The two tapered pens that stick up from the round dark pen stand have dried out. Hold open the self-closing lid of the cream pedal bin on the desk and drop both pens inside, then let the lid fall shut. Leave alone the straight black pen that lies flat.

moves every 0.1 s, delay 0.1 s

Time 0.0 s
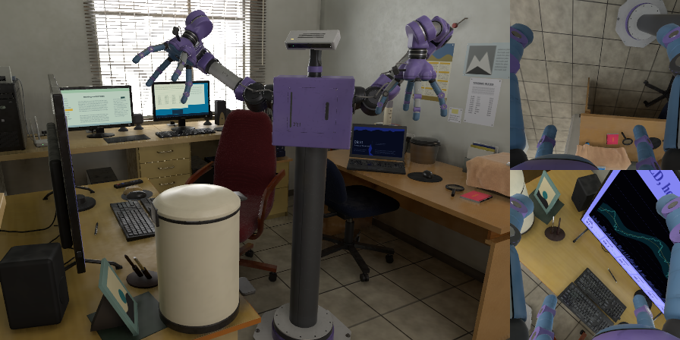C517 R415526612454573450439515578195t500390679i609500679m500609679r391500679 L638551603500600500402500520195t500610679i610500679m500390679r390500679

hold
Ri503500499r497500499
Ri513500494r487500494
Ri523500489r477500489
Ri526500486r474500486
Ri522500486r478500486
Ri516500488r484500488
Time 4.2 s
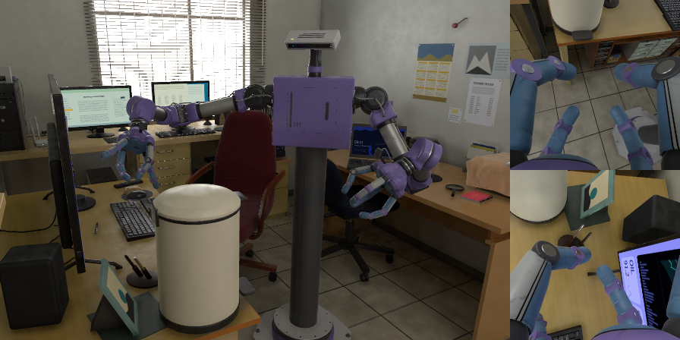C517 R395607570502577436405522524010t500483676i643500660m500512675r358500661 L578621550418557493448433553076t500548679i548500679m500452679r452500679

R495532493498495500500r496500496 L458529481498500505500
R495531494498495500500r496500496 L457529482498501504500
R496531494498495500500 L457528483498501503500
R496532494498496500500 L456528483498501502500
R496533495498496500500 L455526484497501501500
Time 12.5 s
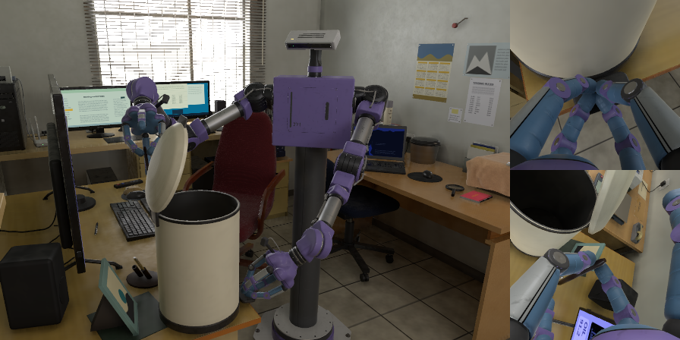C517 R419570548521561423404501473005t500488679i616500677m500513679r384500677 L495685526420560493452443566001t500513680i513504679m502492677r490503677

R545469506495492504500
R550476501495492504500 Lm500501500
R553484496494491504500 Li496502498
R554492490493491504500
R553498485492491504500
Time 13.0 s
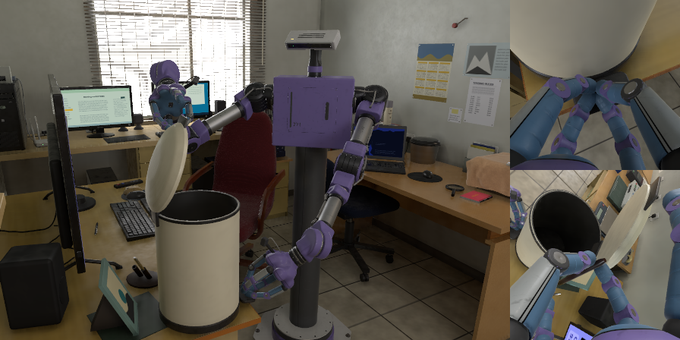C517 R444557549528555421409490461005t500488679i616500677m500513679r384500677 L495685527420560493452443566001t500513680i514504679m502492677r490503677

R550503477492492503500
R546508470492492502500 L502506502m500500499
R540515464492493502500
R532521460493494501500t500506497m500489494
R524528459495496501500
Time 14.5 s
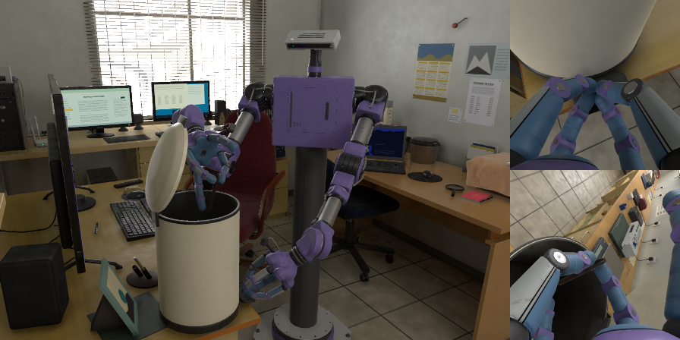C517 R473586513540548421418479446005t500488679i616500677m500513679r384500677 L495685527420560493452443566002t500513680i514504679m503491676r490502676

Rt500504498m500495497
Rt500501500m500499500
Rt500498500m500502500
Rt500496500m500504500
Rt500489500i509500496m500509499r491500496
Rt500491499i517500491m500509499r483500491
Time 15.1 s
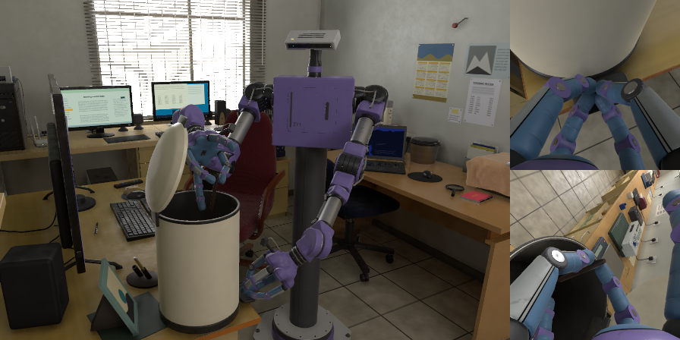C517 R473586513539548421418479446014t500483679i617500676m500516679r383500677 L495685527420560493452443566002t500513680i514504679m503491676r490502676

Rt500495500i520500488m500506500r479500488
Rt500500499i519500486r480500486
R501497502t500501500i513500490
R503489505498500501500i510500492r491500493
R504479511496499501500m500499500r494500495
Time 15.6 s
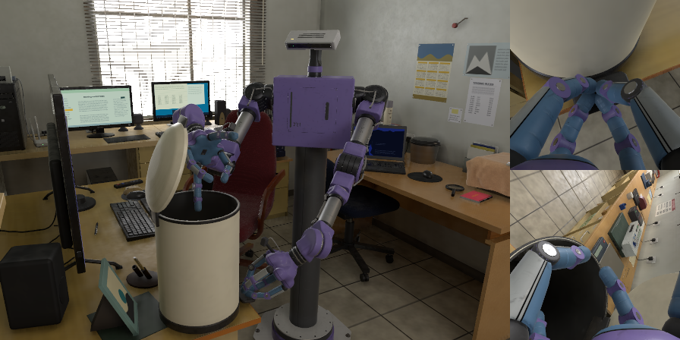C517 R473584514539547421418478447025t500478679i642500660m500522679r358500661 L495685527420560493452443566002t500513680i514504679m503491676r490502676

R505469517495499502500
R502464525
R497464533498500501500i501500499
R489475539500501501500
R480492542504502500500
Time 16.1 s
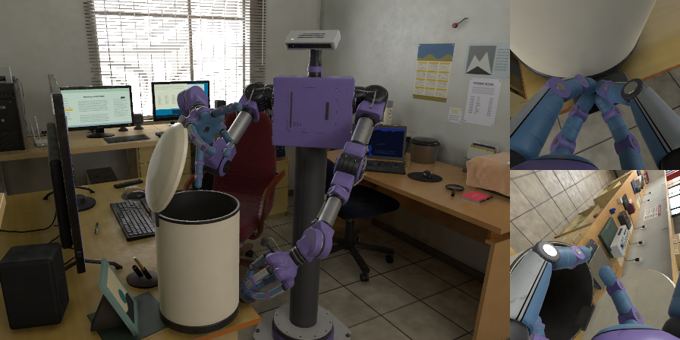C517 R472567528537544418419473448024t500478679i645500658m500522679r354500658 L495685527420560493452443566002t500513680i514504679m503491676r490502676

R474510540507503499500
R470523535509503499500
R469532529509504498500
R467536524509504498500
R467539521509504498500
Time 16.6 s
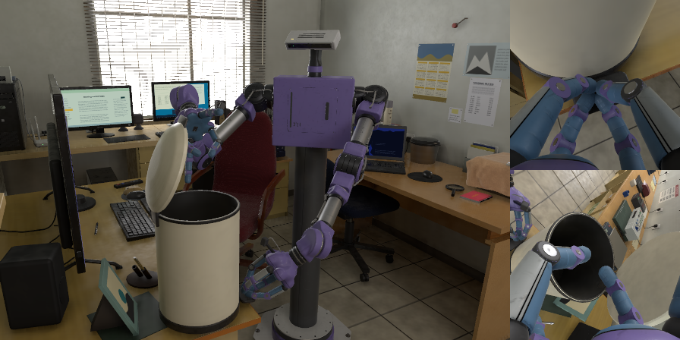C517 R459577544533553422415481451024t500478679i646500658m500522679r354500658 L495685527420560493452443566002t500513680i514504679m503491676r490502676

R467539518509504498500
R467539517509505498500
R466539517508505498500
R466540516508505498500
R467540515508506498500
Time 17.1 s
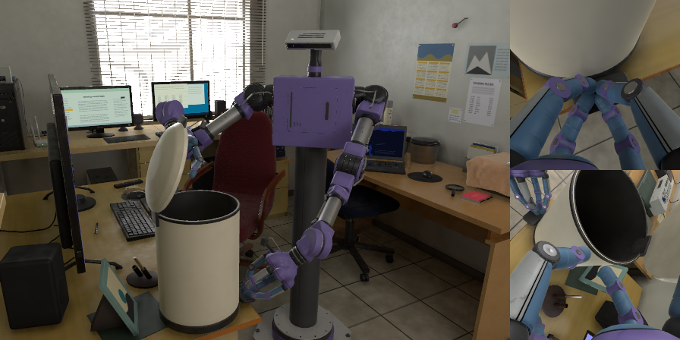C517 R439600555528564429410492457024t500478679i646500658m500522679r354500658 L495685527420560493452443566002t500513680i514504679m503491676r490502676

R467540514507506498500
R467541513507507497500
R466541511506508496500
R467542508505509496500
R467542506504510495500
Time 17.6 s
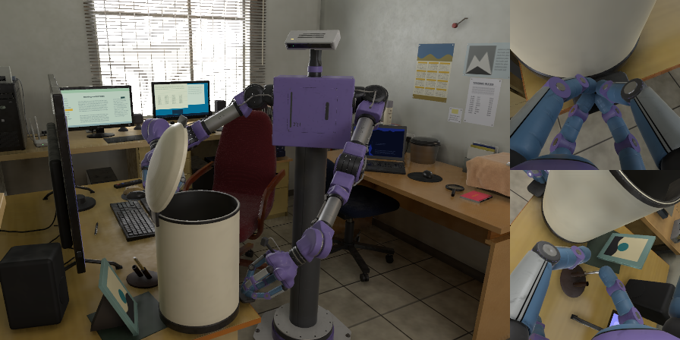C517 R422622561523571433405502469024t500478679i646500658m500522679r354500658 L495685527420560493452443566002t500513680i514504679m503491676r490502676

R467543503504511494500
R467543499503512494500
R468544496501513495500
R470542495501513495500
R472540495501513495500
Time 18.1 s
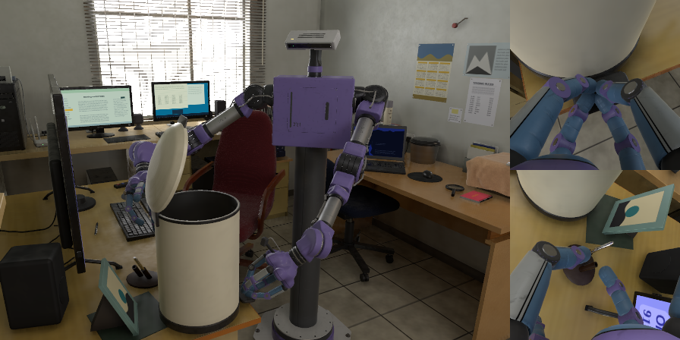C517 R405644561517571432402514490024t500478679i646500658m500522679r354500658 L495685527420560493451443566002t500513680i514504679m503491676r490502676

R476533494500511495500
R482525495500509497500
R489515497500506499500
R495507498500503500500
hold
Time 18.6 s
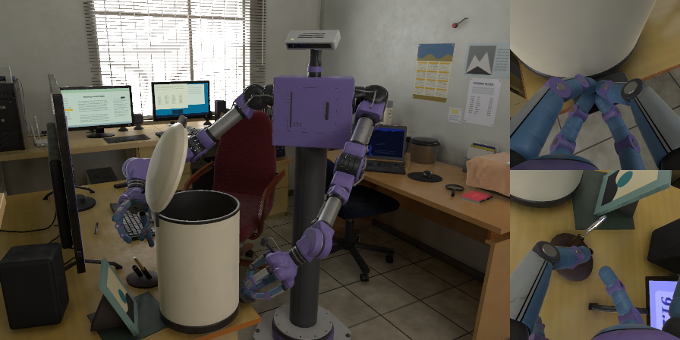C517 R396656559512571430402520503024t500478679i646500658m500522679r354500658 L495685527420560493451443566002t500513680i514504679m503491676r490502676

hold
Lm500501500
R501500499
R504502493
R508505486
R511508479
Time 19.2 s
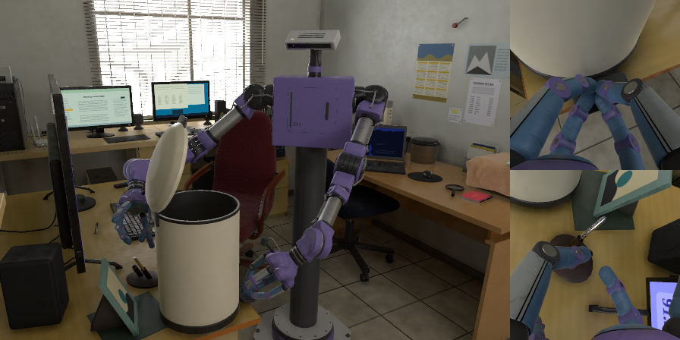C517 R398657556512571430402520503024t500478679i646500658m500522679r354500658 L495685527420560493451443566002t500513680i514504679m503492676r491502676

R512509475
R510511474
R507511476
R504510478
R502509480
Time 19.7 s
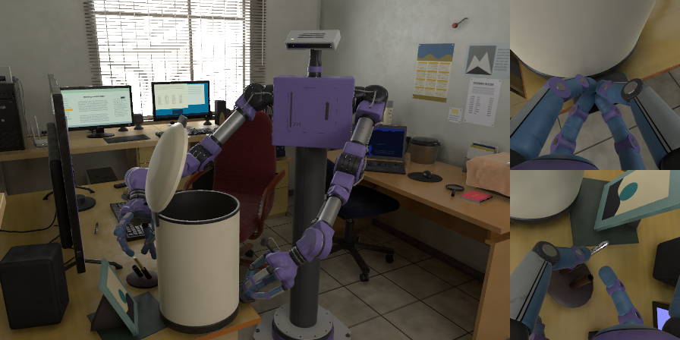C517 R403662544512570430402520503024t500478679i646500658m500522679r354500658 L495685527420560493451443566002t500513680i514504679m503492677r491502676

R501508483
R501507487500500500500
R500504493
hold
hold
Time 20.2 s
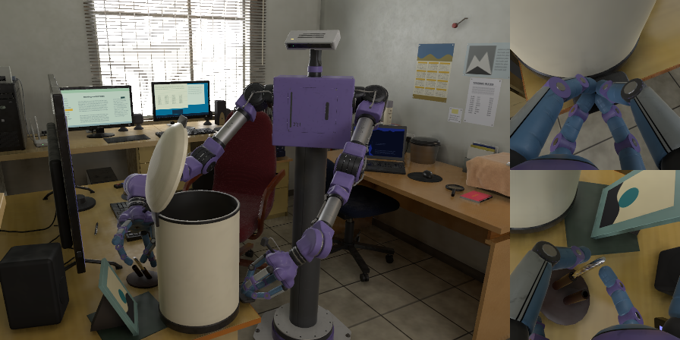C517 R403664538512571430402520503024t500478679i646500658m500522679r354500658 L495685527420560493451443566002t500513680i514504679m503492677r491502676

hold
R500500500t500505500m500495500
hold
R500500500t500505500m500494500
Rt500505500m500494500 Lm499500499
R500500500t500505500m500494500
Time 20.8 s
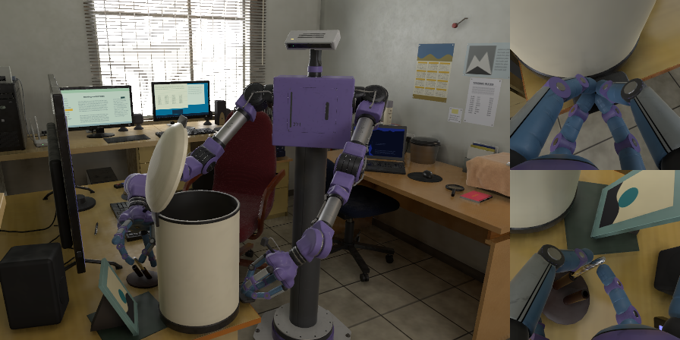C517 R403664538512571430402520503012t500484679i646500658m500516679r354500658 L495685527420560493451443566002t500513680i514504679m503492676r491502676

Rt500505500m500494500
Rt500506500m500493499
Rt500503498i499500501m500494497 Lm499501500
Rt500506495i494500505m500490493r504500504
Ri492500506m500489492r509500507
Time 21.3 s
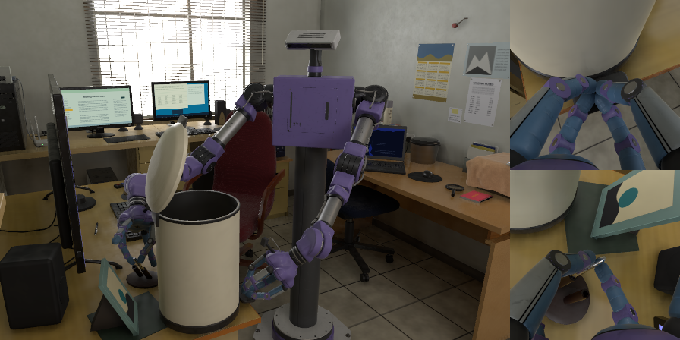C517 R403664538512571430402520503006t500487680i645500659m500512680r354500658 L495685527420560493452443566003t500513680i514504679m503491676r491502676

Rt500509496i492500506m500489494r509500507
Ri492500506r508500506
Ri492500506r508500506
Ri492500505m500488494r508500505
Ri492500505r508500505
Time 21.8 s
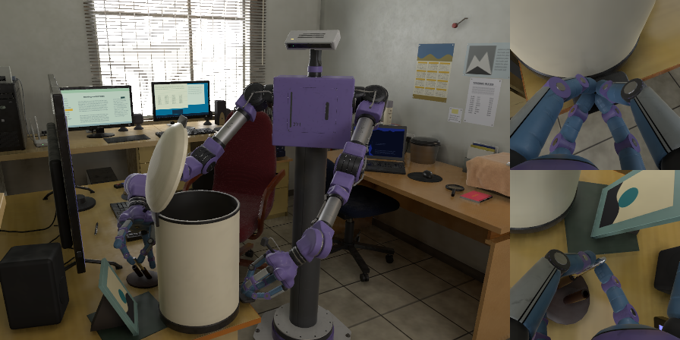C517 R403664538512571430402520503005t500488680i632500668m500513680r368500668 L495685527420560493451443566002t500513680i514504679m503491676r491502676

R499497498i492500505r508500505
R498490494i492500505r508500505
R496484491i492500505r509500505
R495480489i491500504 Li496501497
R495477488
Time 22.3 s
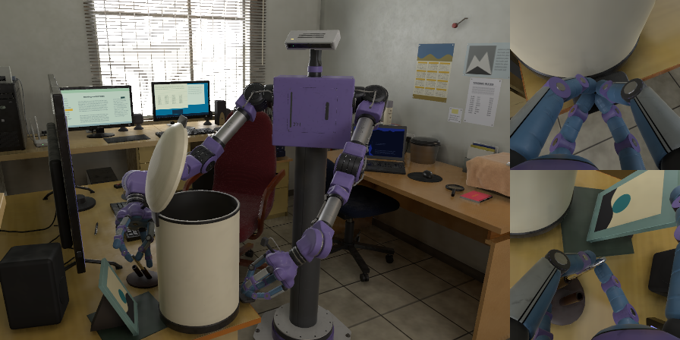C517 R402658535512570430402520503005t500488680i620500675m500513680r380500675 L495685527420560493451443566002t500513680i513504679m503491676r491502676

R495474486500500501500i495500502r504500501
R495467488499499502500 Li496501498
R497457491497498502500
R499449497496497503500
R502446502497496503500
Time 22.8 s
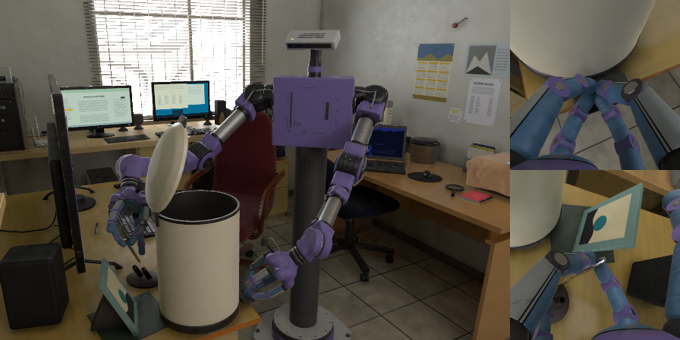C517 R400638530512568428401517500005t500488680i615500677m500512680r384500676 L495685527420560493451443566002t500513680i514504679m503491676r491502676

R505446507497495503500
R508446510497495502500
R509447513497495502500
R511447515498495503500
R512448516498495503500
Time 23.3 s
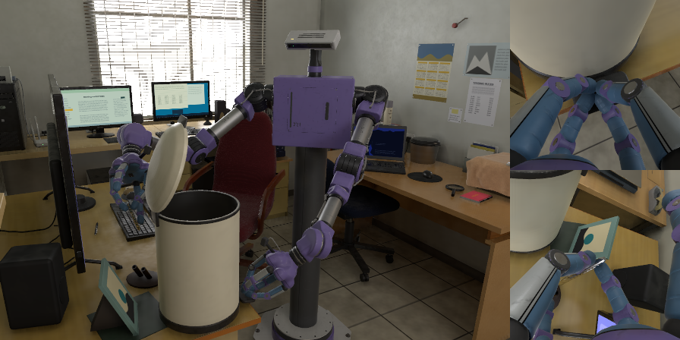C517 R404610536514565426401511491005t500488680i615500677m500512680r384500676 L495685527420560493452443566002t500513680i514504679m503491676r491502676

R513448516498495502500
R514449515497494502500
R516449515497494503500
R519450515497494503500
R523451515497495503500
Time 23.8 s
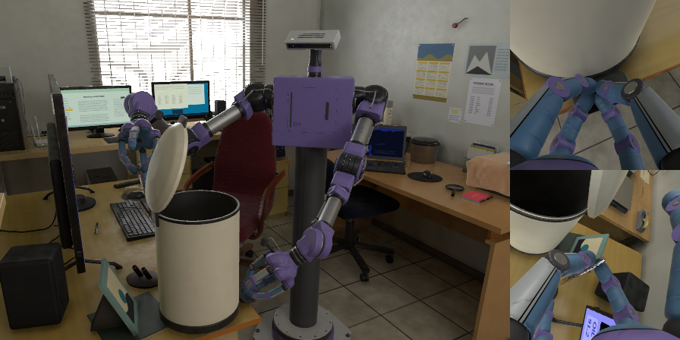C517 R412582545517563424402504482005t500488680i615500677m500512680r384500676 L495685527420560493452443566002t500513680i514504679m503491676r491502676

R527454513497494503500
R533458512496493503500
R539464508496492504500
R545470505495492504500
R550477499495491504500 Lr500493500
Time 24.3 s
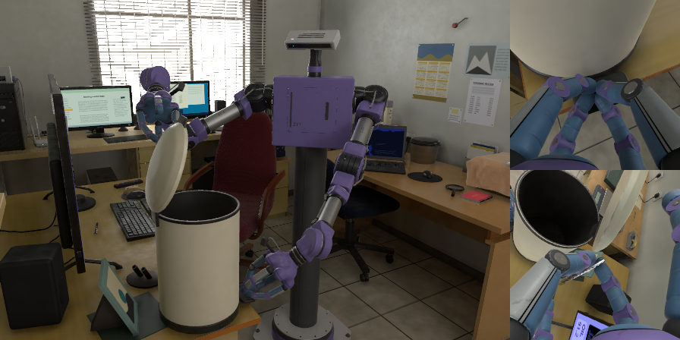C517 R431561550522558422405496470005t500488680i615500677m500512680r384500676 L495685527420560493452443566002t500513680i514504679m503491676r491502676

R552485495494491504500
R553492488493491504500
R552498483492491504500
R549503476491491503500
R545509470491491502500
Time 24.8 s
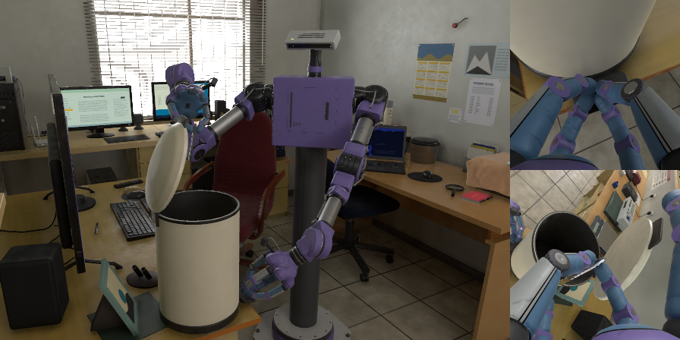C517 R458557544530549418411484457005t500488680i615500677m500512680r384500676 L495685527420560493451443566002t500513680i514504679m503491676r491502676

R538515465492492502500
R531521460494494502500
R523527458496495502500
R514534459499496501500
R505539463501497501500
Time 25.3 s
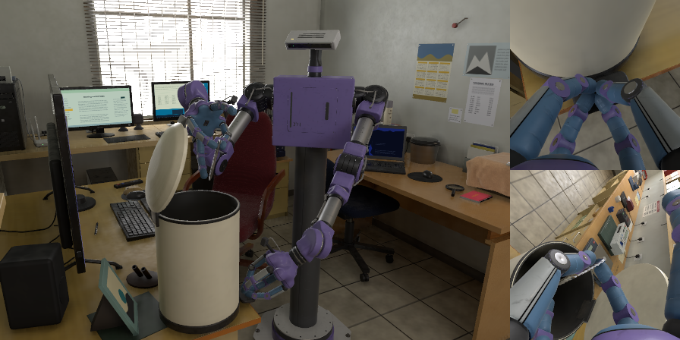C517 R474569524539543418417477449005t500488680i615500677m500512680r384500676 L495685527420560493451443566002t500513680i514504679m503491676r491502676

R498541468503499500500
R495537476504500500500
R494529484504501500500
R495518491
R498508496
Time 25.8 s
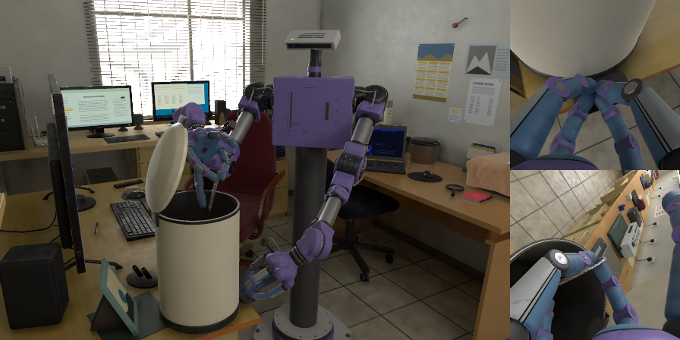C517 R473585513540547421418480447005t500488680i615500677m500512680r384500676 L495685527420560493451443566002t500513680i514504679m503491676r491502676

R499503499501500500500
hold
R499500500
hold
hold
Rt500504497m500494497
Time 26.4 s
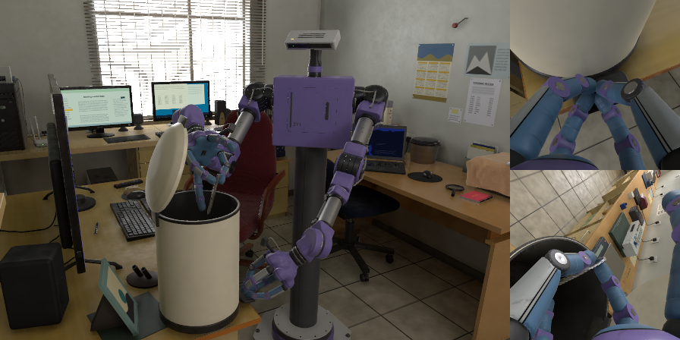C517 R473586512540548422418480446005t500488680i615500677m500512680r384500676 L495685527420560493451443566002t500513680i514504679m503491676r491502676

Rt500501500m500499500
Rt500498500m500502500
Rt500496500m500504500
Rt500490499i509500496m500510499r491500496
Rt500489499i519500489m500511499r484500492
